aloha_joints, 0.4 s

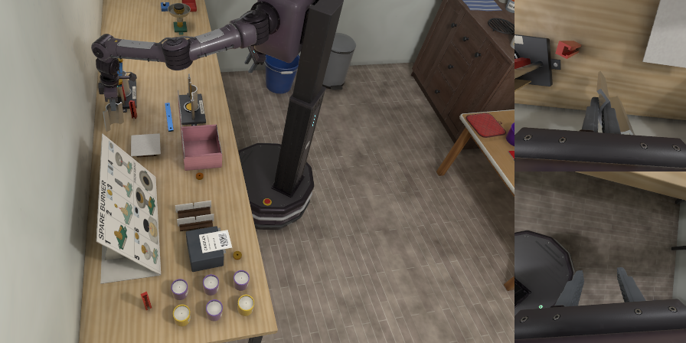R joints 44 65 -110 128 -6 -55 52, 282 -172 792, 36 8 -93, 75 -62 24, 50. L joints 79 61 -89 53 -76 -2 123, 527 551 924, 6 5 -100, -66 75 0, 5. Torso joints 788. Base. Camera -516 1439 2105, 25 -59 -77, -88 -48 9
[1.384, 1.067, -1.557, 0.929, -1.328, -0.028, 2.155, 0.05, 0.766, 1.142, -1.912, 2.226, -0.111, -0.964, 0.914, 0.46, 0.788, 0.000, 0.000, 0.000]

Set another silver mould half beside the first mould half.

[1.381, 1.379, -1.510, 1.508, -1.193, -0.250, 2.208, 0.00, 0.767, 1.144, -1.910, 2.226, -0.116, -0.963, 0.916, 0.46, 0.788, 0.000, 0.000, 0.000]
